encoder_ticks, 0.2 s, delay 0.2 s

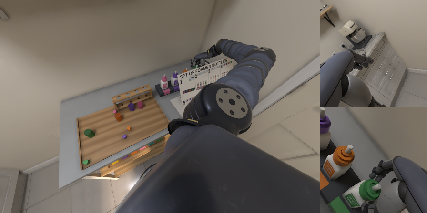R joints 104 103 -123 50 134 -51 -63, 287 -799 129, 0 0 -100, 99 -11 0, 50, tips 15 14 124, 24 79 125, 6 79 125, -10 40 66, -21 39 59. L joints 47 110 -47 141 43 -56 78, 430 419 316, 32 11 -94, -88 -32 -34, 96, tips 15 12 123, 21 -106 124, 4 -106 125, -13 -107 122, -28 -104 102. Torso joints 783. Base. Head -54 55. Camera 93 -59 633, 34 -46 -82, -81 -59 0
3231,3219,654,2620,3574,1464,1329,50,15,14,124,24,79,125,6,79,125,-10,40,66,-21,39,59,2587,3295,1509,3651,2542,1409,2938,96,15,12,123,21,-106,124,4,-106,125,-13,-107,122,-28,-104,102,783,0,0,2048,1434,2674

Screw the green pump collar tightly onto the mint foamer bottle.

3230,3219,654,2622,3573,1465,1332,37,15,20,124,24,75,125,6,75,125,-10,41,66,-21,39,59,2587,3295,1510,3652,2542,1409,2938,96,15,12,123,21,-106,124,4,-106,125,-13,-107,122,-28,-104,102,783,0,0,2048,1435,2674
